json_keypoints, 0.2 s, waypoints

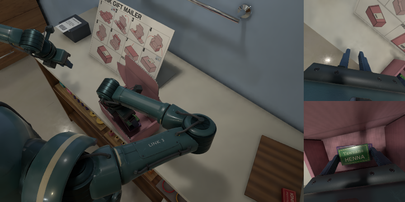R 385 -196 34, 21 -13 -97, -56 -83 -1, 95. L 496 103 132, 44 -1 -90, -2 -100 0, 26. Base. Camera -41 -420 771, 57 17 -80, 28 -96 0
{"right": {"points": [360.3, -180.0, 150.7, 417.4, -148.2, 34.8, 353.1, -243.8, 34.2]}, "left": {"points": [442.8, 104.9, 239.6, 495.3, 80.2, 132.0, 496.4, 126.7, 131.9]}, "base": [0.0, 0.0, 0.000]}

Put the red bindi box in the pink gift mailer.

{"right": {"points": [360.4, -180.6, 159.3, 417.5, -148.8, 43.4, 353.2, -244.3, 42.7]}, "left": {"points": [442.8, 104.9, 239.7, 495.3, 80.2, 132.1, 496.3, 126.7, 132.0]}}
